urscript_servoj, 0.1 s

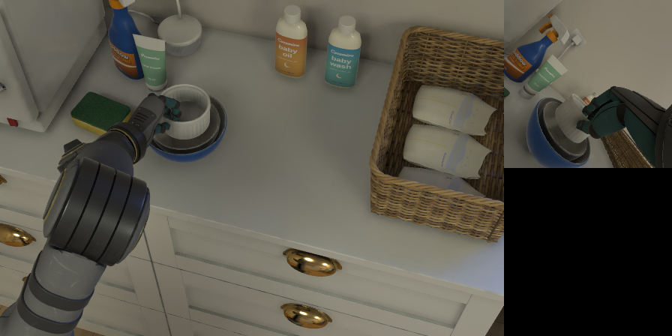R joints 49 32 62 131 35 -56 -44, 549 9 114, 55 -15 -82, 80 -20 57, 1, tips 13 31 104, 18 45 105, 3 44 105. Torso joints 491. Camera -131 -357 998, 57 18 -80, 29 -96 -1
servoj([0.8603, 0.5630, 1.0751, 2.2869, 0.6036, -0.9796, -0.7711])
rq_move(252)
set_thumb([0.013, 0.031, 0.104])
set_index([0.018, 0.045, 0.105])
set_middle([0.003, 0.044, 0.105])
set_torso([0.491])

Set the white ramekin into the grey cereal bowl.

servoj([0.7804, 0.6405, 1.0082, 2.2644, 0.6107, -1.0366, -0.8037])
rq_move(255)
set_thumb([0.014, 0.044, 0.099])
set_index([0.017, 0.035, 0.101])
set_middle([0.004, 0.039, 0.102])
